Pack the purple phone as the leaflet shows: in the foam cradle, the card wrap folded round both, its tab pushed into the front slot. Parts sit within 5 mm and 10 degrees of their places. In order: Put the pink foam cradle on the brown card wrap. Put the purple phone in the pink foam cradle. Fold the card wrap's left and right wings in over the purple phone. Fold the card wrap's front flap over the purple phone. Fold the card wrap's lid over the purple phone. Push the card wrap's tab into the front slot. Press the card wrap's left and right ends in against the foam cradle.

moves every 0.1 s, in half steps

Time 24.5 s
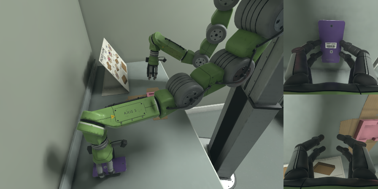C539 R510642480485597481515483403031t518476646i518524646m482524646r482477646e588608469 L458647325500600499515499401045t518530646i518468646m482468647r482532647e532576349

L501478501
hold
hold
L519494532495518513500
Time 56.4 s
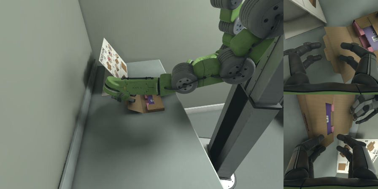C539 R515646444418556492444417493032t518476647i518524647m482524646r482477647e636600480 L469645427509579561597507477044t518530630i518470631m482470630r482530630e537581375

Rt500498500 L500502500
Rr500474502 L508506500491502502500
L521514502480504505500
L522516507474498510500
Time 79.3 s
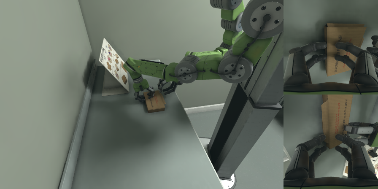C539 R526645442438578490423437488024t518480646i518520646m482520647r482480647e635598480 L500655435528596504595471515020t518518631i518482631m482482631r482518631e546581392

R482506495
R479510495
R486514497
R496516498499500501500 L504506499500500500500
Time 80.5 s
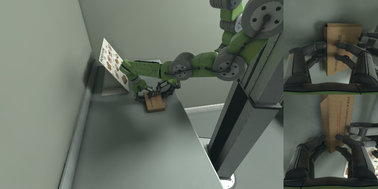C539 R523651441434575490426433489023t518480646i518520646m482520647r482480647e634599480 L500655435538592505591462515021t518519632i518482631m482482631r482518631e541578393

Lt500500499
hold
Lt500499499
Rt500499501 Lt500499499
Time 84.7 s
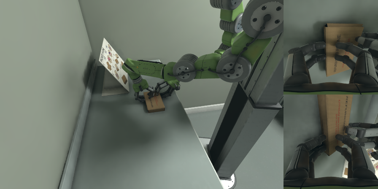C539 R521652441430570489430429490022t518481646i518520646m482520647r482479647e634600480 L500655435532594505593467514021t518518630i518481631m482481631r482518631e544579392

Lm500506498
hold
R494502497
R499502499500502500500t500499501r500502500 L501502499500500494500i500505499m500507498
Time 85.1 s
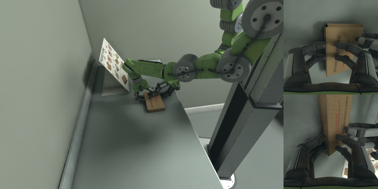C539 R521652441429570489431429490022t518481646i518520646m482520647r482479647e634599480 L500655435532594505593467514021t518518630i518481631m482481631r482518631e544579392

R503500500500502497500 L499500499500500489500
R510498502502500493500r500501500 L496500498502500487500
R515496502502500490500t500498501 L497498497503500489500
R514496501502500493500r500499500 Li500500499m500503499
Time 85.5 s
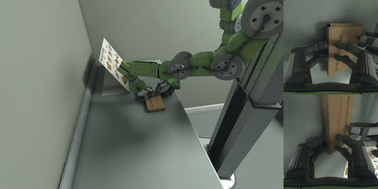C539 R523652441433574490427432489024t518480647i518520646m482520647r482481647e634599480 L499655434540591506590459514017t518518630i518486630m482486629r482518631e539577394

R510498499 L501496499i500497500m500501499
Rt500500499 Li500497501m500497501
L501498499
R501496499 L500496497m500496501
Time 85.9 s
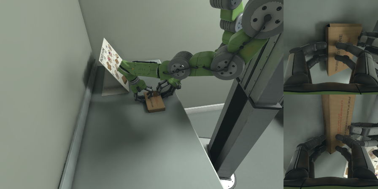C539 R524652441434574490427433489024t518480646i518520646m482520647r482480647e635599481 L499655434540591506590459514019t518518631i518483630m482484630r482518631e539577394

R504484504 L498482489i500499500
R504470513500500497500t500497500i500503500m500503500r500497500 L498468474500500503500t500502500i500497500m500496501r500502500
R497464530499500482500t500494500i500506500m500506500r500494500 L505464452501498513500t500508500i500492500m500491500r500507500
R487464542498500469500e489508461 L516468431503498524500i500492500m500492500r500507500e582532441
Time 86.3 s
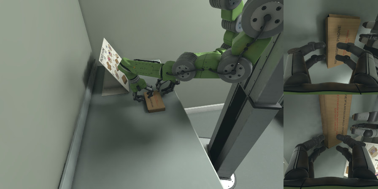C539 R523646446440579489422439490032t518476646i518524646m482524647r482476647e636599477 L499649428534594507593465514029t518523631i518478631m482478631r482522631e543577390

R475470550496498460500e427528423 L526478416503498533500
R465484557496496455500 L532490411503498535500
R455498560498494453500 L536504409503498535500
R450510557499496455500 L537512414503498535500
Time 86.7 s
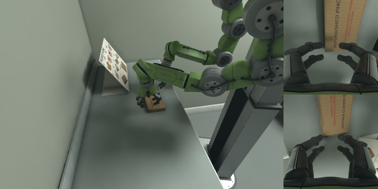C539 R517644457466593486407464488036t518474646i518526646m482526647r482474647e616604465 L505647410509599511598489515036t518526630i518474631m482474630r482525631e567586375

R449528547499498455500 L546528423501498537500
R446540533499498455500 L549540433501498537500
R458540514500498467500 L546546455502500526500
R473534498 L539546480
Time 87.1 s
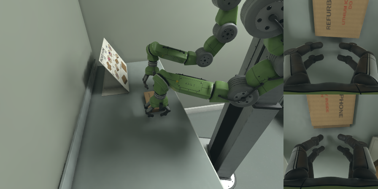C539 R508652462492598484401490487036t518474646i518526646m482526647r482474647e589603466 L513655399488599512598510516036t518526630i518474631m482474630r482526631e592592365

R491524481 L524532502
R500512470 L509514516
R505502470 L499502520
R505500479 L498500515
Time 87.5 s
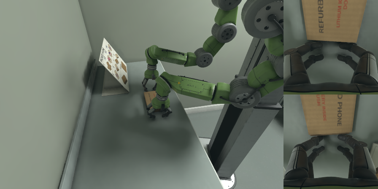C539 R507655457492599485401490487036t518474646i518526646m482526647r482474647e588603465 L515659401488599512598510516036t518526630i518474631m482474630r482526631e593593364

R503500489 L500500511
R502500493
hold
Rt501500501
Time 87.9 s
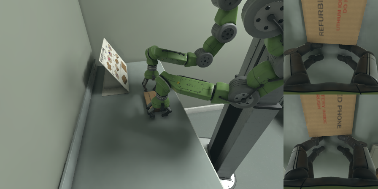C539 R507655456492599485401490487036t518474646i518526646m482526647r482474647e589603465 L515659402488599512598510516036t518526630i518474631m482474630r482526631e593593364

hold
hold
R501498507 L503496492
R499490520t501497500i500503500m500502500r500497500 L504490480499498501500t500502501i500498500m500498500r500502500
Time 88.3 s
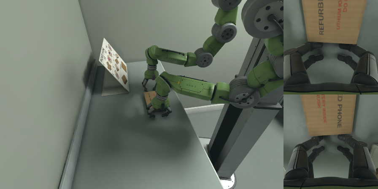C539 R507655457492598485401490487036t519474647i518526646m482526647r482474647e588603465 L515658401488599512598510516036t518526630i518474631m482474630r482526631e593593364

R497468532501502507500t500491500i500508500m500508500r500492500 L506468468495498507500t500508502i500492502m500492502r500508502
R496446539504502513500t500490500i500510500m500509500r500490500 L506446459494498511500t500509504i500490505m500490505r500510505
R496430537505502514500i500507500r500493500 L507428461491498514500m500492505
R496424528505502514500m500504500 L504424469490498512500
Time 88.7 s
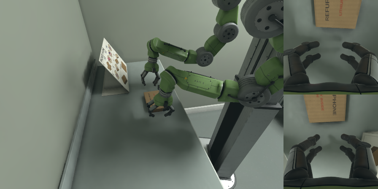C539 R505643465483598487402482488055t519464647i518535646m482535647r482465647e590602466 L515647393480598507597518517055t518535634i518464635m482464635r482535635e599590362

R498434518505502514500 L501428480490498512500i500499501m500499501
R498450510505500514500e506494500 L499440487491500511500e509502492
R497470506502500509500e506502500 L500464494494500508500e506508495
Re500504500 Lt500500501e501506499
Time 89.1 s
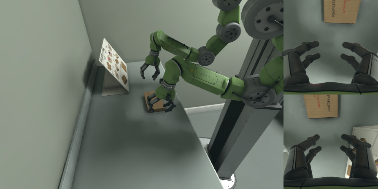C539 R505634467475596489404474488056t519464647i518536646m482536647r482465647e591602466 L515636391473596502595526516056t518535635i518464636m482464636r482536636e602589360

Lt500501501
hold
hold
hold
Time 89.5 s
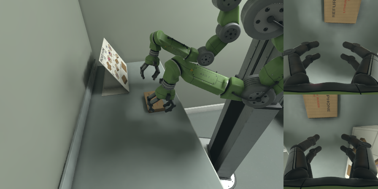C539 R504634467476596489404474488056t519464647i518536646m482536647r482465647e591602466 L515637391474596502595526516057t518536636i518464636m482464636r482536636e602589360

hold
hold
hold
hold
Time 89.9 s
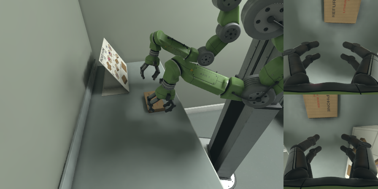C539 R505634467476596489404475488056t519464647i518536646m482536647r482465647e591602466 L515637391474596502595526516057t518536636i518464636m482464636r482536636e602589360

done
